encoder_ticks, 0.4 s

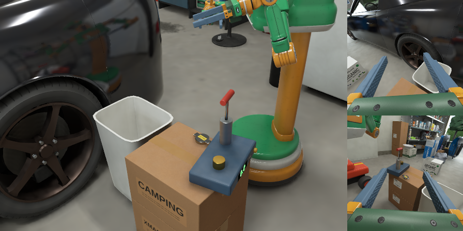R joints -13 38 9 105 -55 85 -88, 270 -99 738, 6 100 -7, 100 -6 3, 80. L joints -6 47 70 143 -104 88 5, 352 336 917, 96 -1 -29, -4 -100 -9, 80. Torso joints 571. Camera 403 1425 1294, 3 -83 -56, -100 -1 -5
1898,2483,2150,3237,1421,3011,1051,80,1981,2580,2839,3672,867,3054,2109,80,571

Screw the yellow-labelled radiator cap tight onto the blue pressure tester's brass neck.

1897,2483,2150,3239,1420,3010,1052,80,1975,2579,2818,3652,845,3050,2124,80,571
